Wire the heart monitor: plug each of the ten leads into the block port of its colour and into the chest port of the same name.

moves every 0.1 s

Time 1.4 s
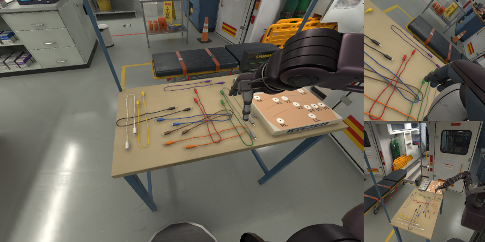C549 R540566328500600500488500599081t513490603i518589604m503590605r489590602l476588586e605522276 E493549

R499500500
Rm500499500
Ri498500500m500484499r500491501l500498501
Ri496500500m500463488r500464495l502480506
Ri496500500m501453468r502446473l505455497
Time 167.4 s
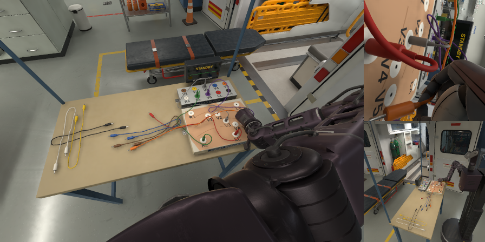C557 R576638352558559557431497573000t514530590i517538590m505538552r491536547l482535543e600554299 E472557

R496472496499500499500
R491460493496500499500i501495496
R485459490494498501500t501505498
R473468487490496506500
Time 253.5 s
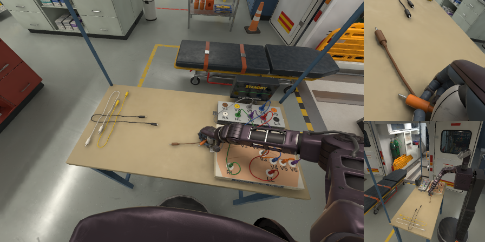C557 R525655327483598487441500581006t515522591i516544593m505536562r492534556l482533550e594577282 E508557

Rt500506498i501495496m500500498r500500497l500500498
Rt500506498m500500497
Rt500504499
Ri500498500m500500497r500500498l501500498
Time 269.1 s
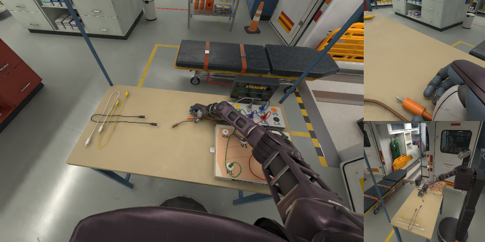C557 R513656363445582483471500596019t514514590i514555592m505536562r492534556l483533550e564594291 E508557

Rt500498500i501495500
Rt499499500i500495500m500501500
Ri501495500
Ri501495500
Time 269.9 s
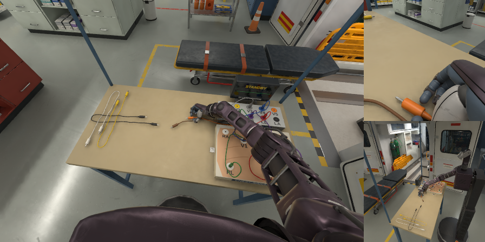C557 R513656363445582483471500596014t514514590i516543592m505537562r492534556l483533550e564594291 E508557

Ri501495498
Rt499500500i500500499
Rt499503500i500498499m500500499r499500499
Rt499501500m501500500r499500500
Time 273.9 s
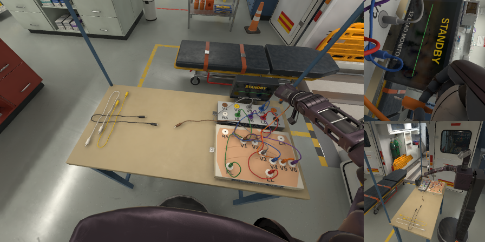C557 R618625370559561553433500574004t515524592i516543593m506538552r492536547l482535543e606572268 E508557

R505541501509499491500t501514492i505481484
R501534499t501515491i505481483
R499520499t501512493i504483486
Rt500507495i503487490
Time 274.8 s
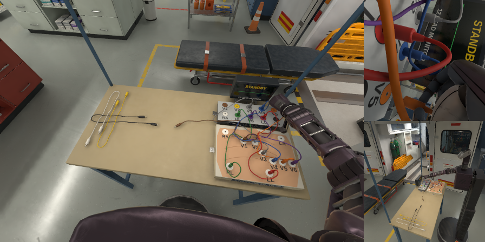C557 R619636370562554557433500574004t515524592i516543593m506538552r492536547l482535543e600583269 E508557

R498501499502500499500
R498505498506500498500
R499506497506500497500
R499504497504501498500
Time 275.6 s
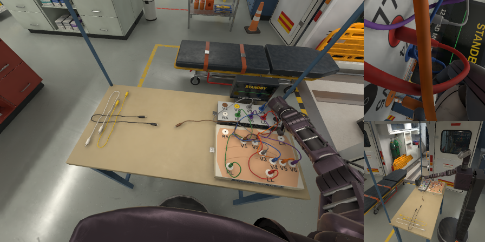C557 R619638370564549560433497574004t515524592i516543593m506538552r492536547l482535543e597590266 E508557

R498499500497499501500
R499500500495500501500t500506496
R499503499495500501500t500508495i503486489
R499505498t500506496i503487491
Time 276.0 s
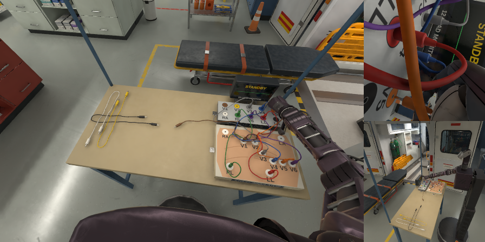C557 R619638370563553557433500574004t515524592i516543593m506538552r492536547l482535543e598586268 E508557

R499507498t500505496i503488491
R498507499
R499505499t500506496i503487491
Rt501508495i504486489
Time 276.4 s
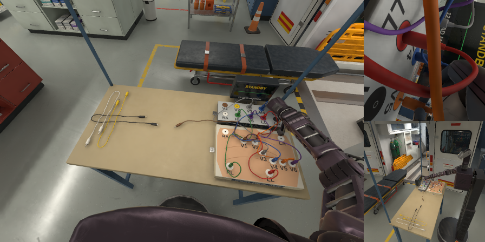C557 R619640370562553557432500574004t514524592i516543594m506538552r492536547l482535543e598587269 E508557

Rt501510494i504484488
Rt501511493i504483486
Rt502514492i505481484
Rt502515491i505481483
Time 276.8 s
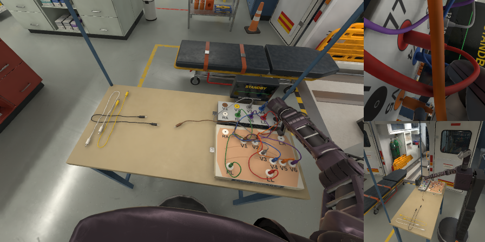C557 R619641370562553557432500574004t515524592i516543594m506538552r492536547l482535543e598587269 E508557

Rt502515492
Rt501513493i504483486m500500501r500500501
R499499500t501508496i502494493m500500502l501498502
R499497500t500503498i500506497m500499505r500498505l500499504
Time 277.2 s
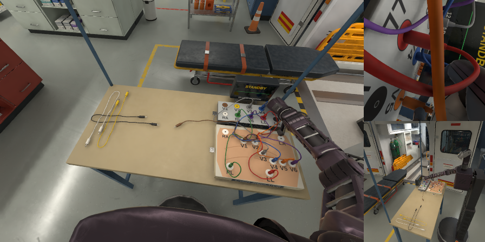C557 R619641370562553557432500574004t515524592i516544593m506538553r492536548l482535543e598586269 E508557

R501494499499500501500t500501499i499510498m500499507r500498507l501498506
R502491499499500502500i498509499m500500506
R502490499498500502500i498507500m500500505r500500504l500499503
R501494499i498505500
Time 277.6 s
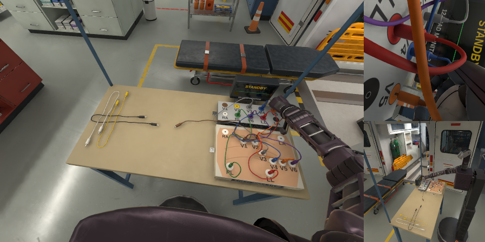C557 R620638370561556556433500574008t515525591i515555591m506537561r492534555l482532549e600583270 E508557

R500496499r500500501l500500501
Ri500499501
Ri500497500
hold
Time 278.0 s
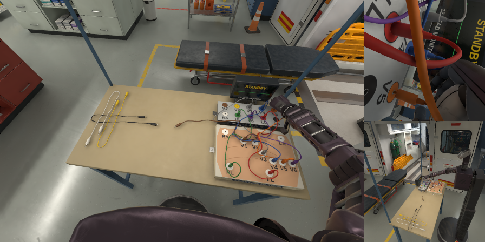C557 R620638370561556556432500574008t515525591i515554591m506537562r492534555l482533550e600582270 E508557

hold
Rt500504500i501495500
R498500499
Rt500503500i501495500
R498500499i500495500
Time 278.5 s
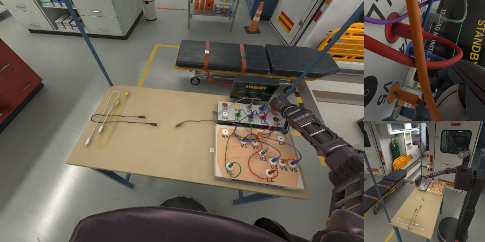C557 R620638370561556556432500574002t515529591i516549592m506537562r492534555l482533550e600582270 E508557

Rt500502500i500495500
R499500499t500503500i501495500
R499502499t500504500
R499504499t500503498i501496498
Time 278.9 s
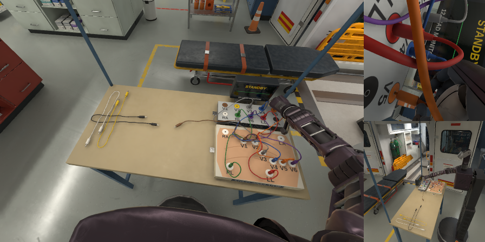C557 R620638370561556556432500574000t515530591i516545592m506537562r492534555l482533550e600582270 E508557

R500506498t501510494i501490494m500500498r500500498l500500498
R501509498t502516490i503484489m500500497l501500498
R501512498t503517489i503484488r500500497
R501514497t502517490m500500497l501501498
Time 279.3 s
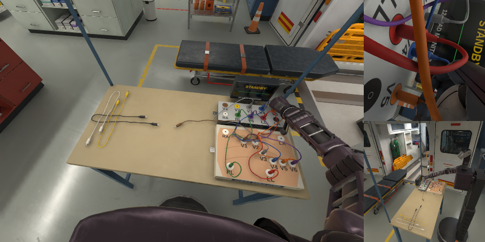C557 R620639370561555557432499574000t514531590i516545592m506537559r492534553l483533548e600583271 E508557

R501511498r500500498
R501510498m500500497r500500498l500500498
Rr500500498l500500498
hold
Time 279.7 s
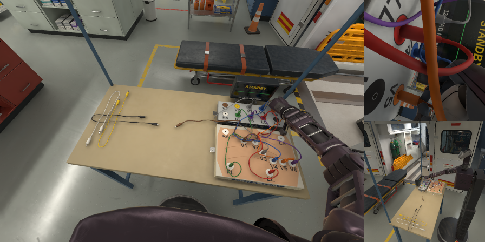C557 R621640370561555557432499574000t514531590i516545592m506537556r492534551l482533546e600583272 E508557

Rm500500498r500500498l500500498
R500507498t503514491i503486490l500500499
R499501499t502504497i501496496m500500502r500500501l500500501
R499498500t501493500i499509499m500499505r500500504l500500504
Rt500488502i498513500
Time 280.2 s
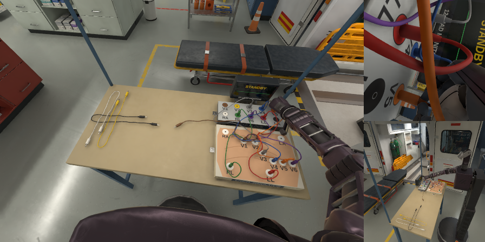C557 R620640369561556556432500574000t514531590i516546591m506537556r492534550l482533545e600583270 E508557

R498491499t500487503i498515501
R497480499t500493500m499501503r500500502l500500501
R498467498t500498499l500500501
R500455499r500500502l500500501
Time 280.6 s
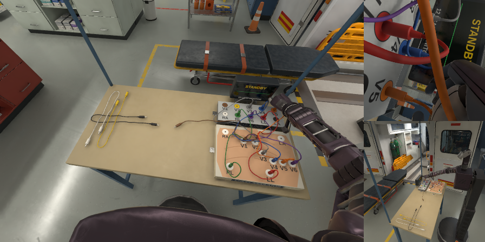C557 R620633369561556556433500574017t515520591i514561592m505537561r492534554l482533549e602580268 E508557

R500451498i500498500m500500501l500500501
R500453498
R499461497e511483492
R499472498t499500500e507488494
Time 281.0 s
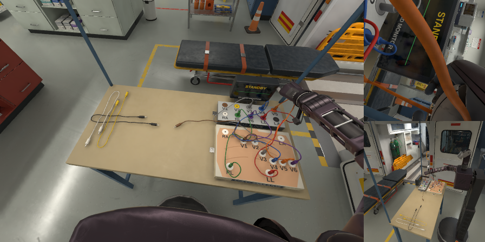C557 R620616369561556556433500574016t515520591i514560592m505537562r492534555l482533550e608571264 E508557

R499482498e505491497
hold
Rt498499500
hold
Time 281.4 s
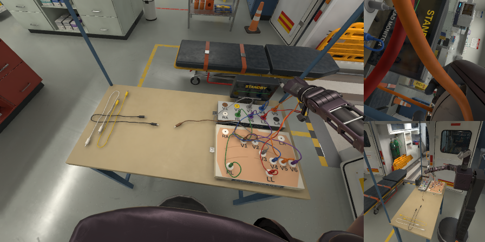C557 R620612369561555556432500574016t514520591i514559592m505537562r492534555l482533550e609568264 E508557

hold
Rt499500499
hold
R498498499
Re501502499
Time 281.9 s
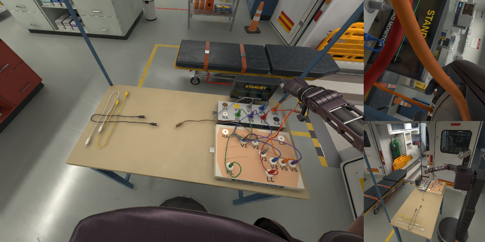C557 R620612369561556556432500574016t513520590i514559592m505537562r492534555l482533550e609568264 E508557

Re502504499
Rt500500501e503506498
Re504507498
Re504508498
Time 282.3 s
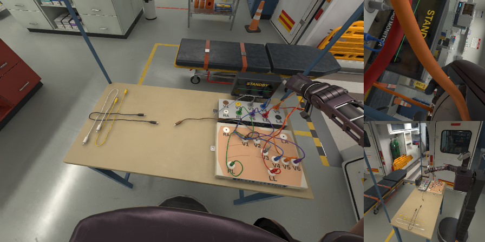C557 R620607369561556556432500574016t513520590i514559592m505537562r492534555l482533550e610566263 E508557

Re504510498
Re504511497
Re503512498
Re503511498
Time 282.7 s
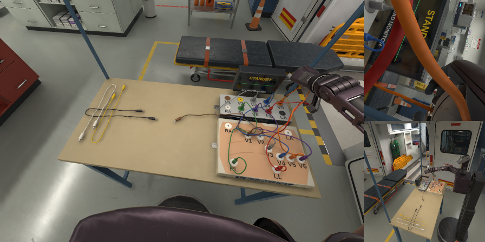C557 R620599369561556556432500574016t514520591i514559592m505537562r492534555l482533550e612562263 E508557

Re503512498
Rt501500500e503513498
Re502513499
Re501511499
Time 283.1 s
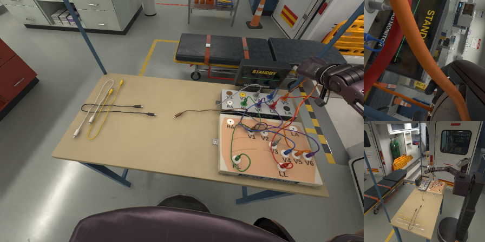C557 R620589369561556556432500574016t515520591i514559592m505537562r492534555l482533550e613558262 E508557

R499499499e501509499
Re501507499
Re501505500
Rt499500499
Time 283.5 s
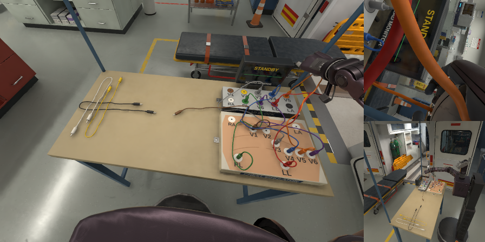C557 R621585369561556556432500574016t515520591i514559592m505537562r492534555l482533550e613557262 E508557

hold
hold
R484499497496500504500t499498500i500502500
R467499495492500508500t499496501i500503500
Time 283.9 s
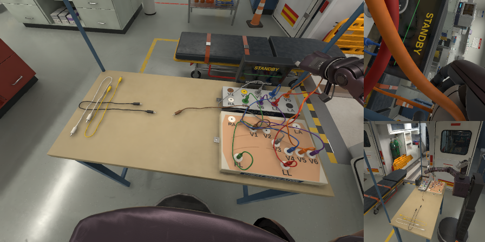C557 R617585369559559554432500574017t514519590i514560592m505537562r492534555l482533550e613557262 E508557

R447498493488500513500t499496501
R435498492485499517500t499496500
R428498491482499520500
R425498491481499520500
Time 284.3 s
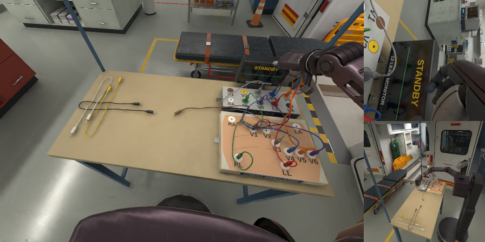C557 R593586365543581540432500573023t513514591i514562592m505537562r492534555l482533550e610556267 E508557

R425498490482499519500e486496528
R424498490482499519500t501501499
R423501489482499519500t501502500
R427509491482499519500t501502500
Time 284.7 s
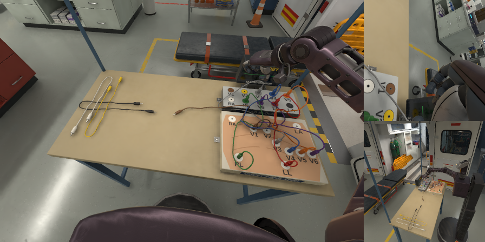C557 R564587361520596519431500572022t513515590i514562592m505537562r492534555l482533550e605555279 E508557

R431515493483499518500
R430519492483499517500
R429521492484499517500e472514526
R429523491484499516500
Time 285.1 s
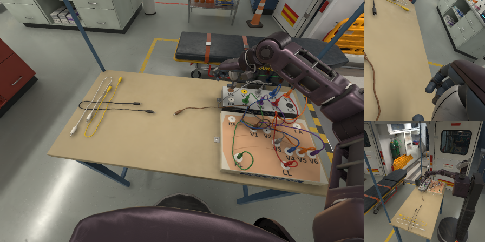C557 R536595357497600497430500571021t514516590i514562592m505537562r492534555l482533550e595560289 E508557

R433525492484499517500
R437529492484499517500
R447535494484499517500
R456540495484500516500
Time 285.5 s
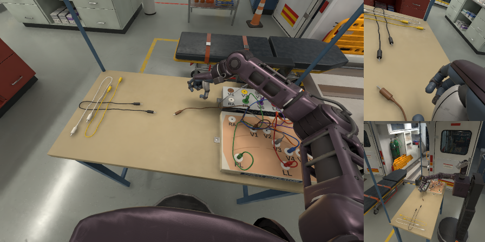C557 R513607354476594475429500570021t514516590i514562592m505537562r492534555l482533550e582570296 E508557

R466545496484500516500
R475544497486500514500
R483536498490499511500
R489524499494500507500
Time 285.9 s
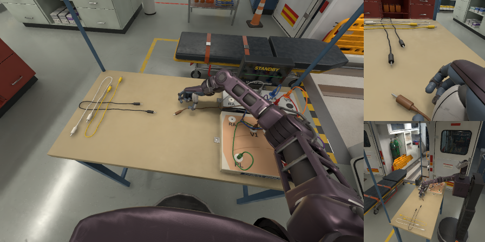C557 R503622353461582459428500570021t514516590i514562592m505537562r492534555l482533550e570582297 E508557

R494511499497500504500
hold
hold
hold
R490507496500497499500t500505500i500495500
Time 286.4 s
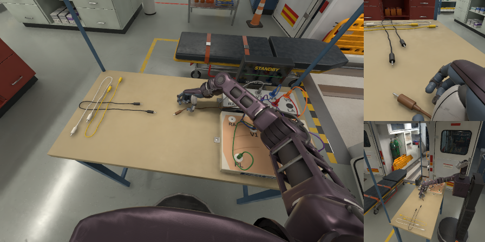C557 R502624353458581458428500570021t514516590i514562592m505537562r492534555l482533550e568584297 E508557

R482514492500495499500
R482517492i501495500
R489514495t501502500i501495500
R496509498t501502500i501495500
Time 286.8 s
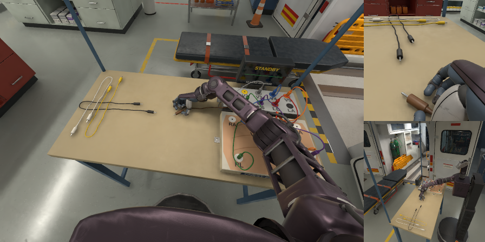C557 R497629350461581456425500566013t514521590i515556592m505537562r492534555l482533550e564586297 E508557

Ri500495500
Rt500503500i500495500
Rt500503500i500495500
Rt500504500i501495500
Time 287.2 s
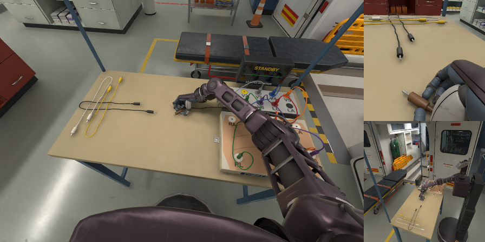C557 R497630351461581457425500567007t515524591i515550592m505537562r492534555l482533550e563586298 E508557

Rt500504500i501495500
Rt500500499i500499499
Rt500502499i500497498m500500499r500500499
Rt500505497i501495496m500500497r500500498l500500498
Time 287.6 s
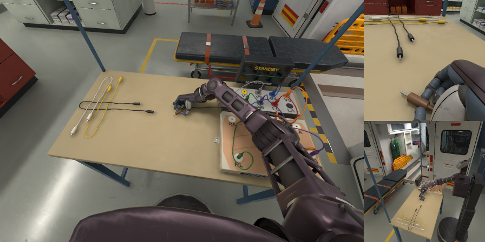C557 R497630351461581457425500567005t515525590i515548592m505537562r492534555l482533550e563586298 E508557

R499496499t501511495i502490494r500500497
R499486499t502516492i503485491m500500497l501500498e507492503
R503470500503499498500t502514494i503486492m500500497r500500498l501501498
R509454503508497493500t501509497i502491496r500500498
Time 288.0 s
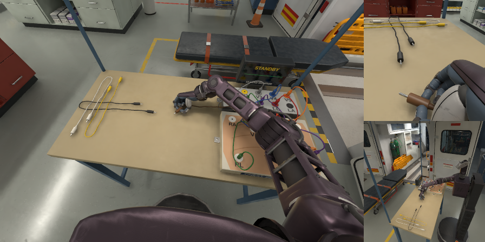C557 R497625351462582457425500566002t514527589i516546591m505537558r492534552l482533547e566583298 E508557

R516443505513495489500t501508498m500500497r500500498l500500498
R521437508517494486500t501510496i501490494r500500498l500500498
R528439510522493484500t502512495i499488493m500500498r500500498
R537445513527492481500t503514493i500487491m500500498r500500498l500500498e527455501
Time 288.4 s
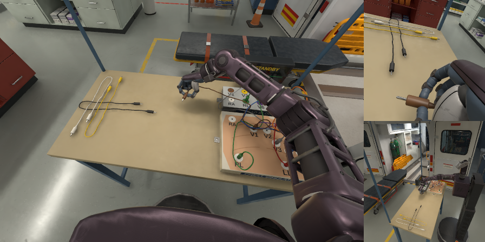C557 R506603354480595475420499560002t513527590i517546592m505537555r492534550l482534545e575569301 E508557

R547454516532491478500t503516492i501485490r500501498l500501498e530461494
R554465518535490477500t504517491i503484489m500501498e532471487
R558475520538489477500
R558484520539489478500t504515493i503486491r499501499
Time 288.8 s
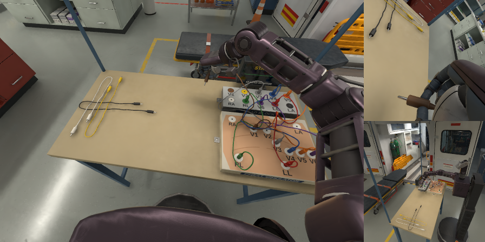C557 R527588363509598519413498549002t513527590i516546592m505538553r492535548l482535543e587557296 E508557

R557494521540489480500t504514494i503487492
R556504521540489482500t503509497i502491496
R551519520535491485500i502491495r500501499
R540533518527493490500t502511495i501489493
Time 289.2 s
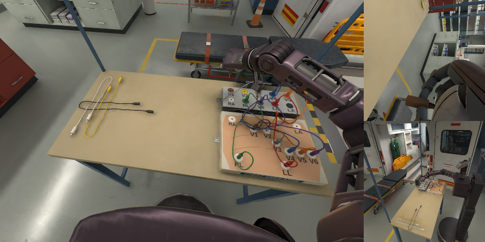C557 R549588373524571567406498535003t513527590i519546593m505538553r491535547l482535543e599562284 E508557

R527543514518496495500t503513494i499488492
R515546510510498498500t503514493i498487491
R507541505505499500500t504516492i501485490
R501531501t504515492i503486490
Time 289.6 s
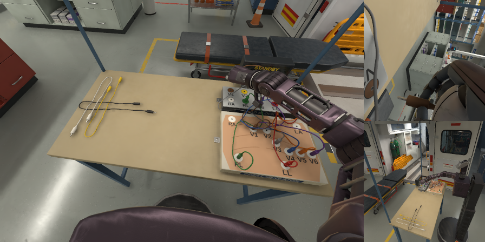C557 R557604378524557579405497531002t513527590i516546592m505538553r492536547l482535543e600571279 E508557

R499519499t503510496i501491494
R498509499t502508496i501492495
hold
hold
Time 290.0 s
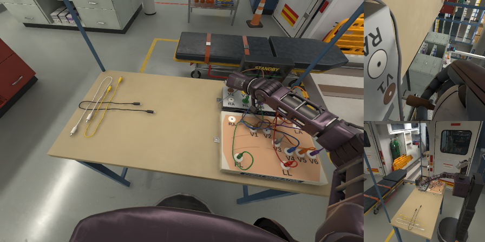C557 R557610378523557579405496531003t513526590i515546592m505538553r492536547l482535543e599573279 E508557

hold
R499502499
R499505499
R499507499
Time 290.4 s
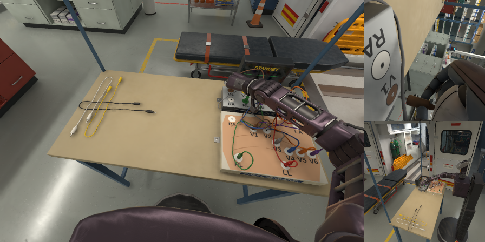C557 R557611378523557579405496531003t513526590i515546592m505538553r492536547l482535543e599574279 E508557

R499507500
R499506500
R499506499
hold
